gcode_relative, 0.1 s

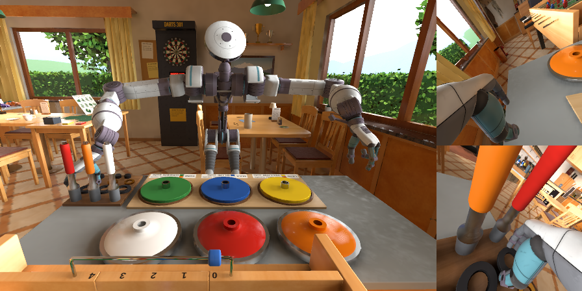R 626 -652 32, 0 0 -100, 58 -82 0, 62, tips 21 18 153, 30 97 154, 6 104 154. L 665 576 172, -1 0 -100, -94 -35 1, 35, tips 21 -20 153, 21 -96 155, 8 -54 93. Base. Camera 1502 -51 505, -96 1 -29, 1 100 1

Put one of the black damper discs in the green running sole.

T1 G91 G1 X0.0 Y0.0 Z0.0 A0.0 B0.0 C0.0 S44.5
T1 M100 (thumb) 0.1 1.5 0.4
T1 M100 (index) 0.1 -1.9 -0.2
T2 G91 G1 X0.0 Y0.0 Z0.0 A0.0 B0.0 C0.0 S35.0
